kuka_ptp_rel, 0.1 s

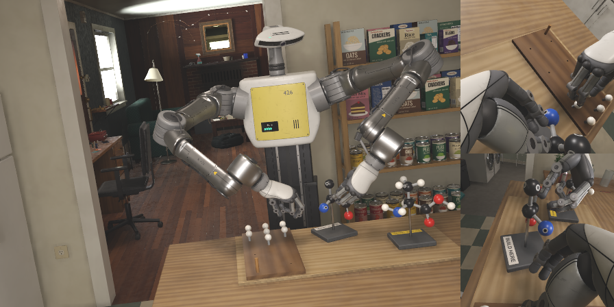R joints 79 38 -100 80 -37 44 131, 531 25 109, -42 4 -90, 14 99 -3, 37, tips 14 24 134, 25 77 136, 6 77 135, -11 43 71. L joints 93 69 -114 109 148 -30 17, 527 193 159, -60 -57 -56, -80 34 50, 13, tips 16 -36 135, 25 -65 135, 7 -65 136, -11 -43 71. Torso joints 816. Base. Camera 2174 164 648, -97 -18 -19, -16 98 -12

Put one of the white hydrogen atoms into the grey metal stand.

R: PTP_REL {A1 0.45, A2 1.04, A3 -0.38, A4 2.35, A5 -2.57, A6 -2.53, A7 -1.01}
R: GRIP(36.9)
L: PTP_REL {A1 -0.39, A2 -0.33, A3 0.49, A4 -0.93, A5 0.56, A6 -1.67, A7 0.12}
L: GRIP(12.8)
